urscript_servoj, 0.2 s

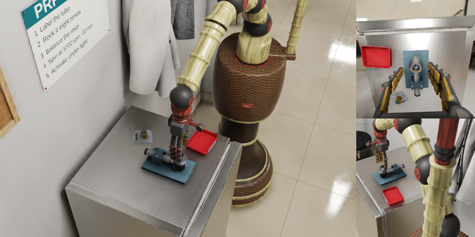R joints 24 37 17 70 0 55 84, 679 -283 140, -1 1 -100, 95 -30 -1, 73. Torso joints 271. Base. Camera 1717 -182 1336, -71 -8 -70, -12 99 2
servoj([0.4130, 0.6512, 0.3031, 1.2294, 0.0028, 0.9619, 1.4599])
rq_move(114)
set_torso([0.271])
set_base([0.000, 0.000, 0.0000])

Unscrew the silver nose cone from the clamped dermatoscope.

servoj([0.4128, 0.6681, 0.3157, 1.2283, 0.0029, 0.9306, 1.4600])
